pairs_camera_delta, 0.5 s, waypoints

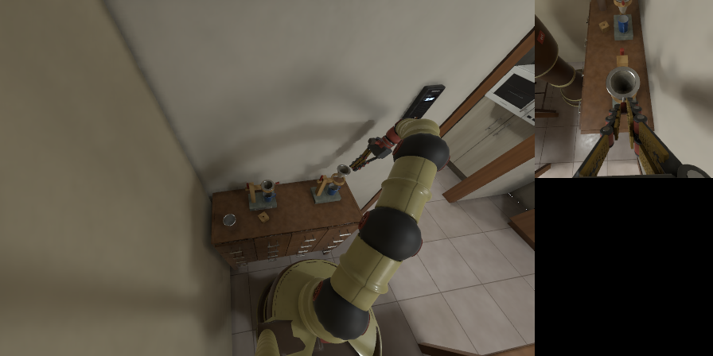R 480 -60 968, -44 58 69, -15 -80 58, 10. Camera 1021, 0 -59 -81

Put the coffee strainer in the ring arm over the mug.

position x=-1 y=+16 z=+22 rotation rx=-0.2 ry=+0.0 rz=-0.2 grip=-4
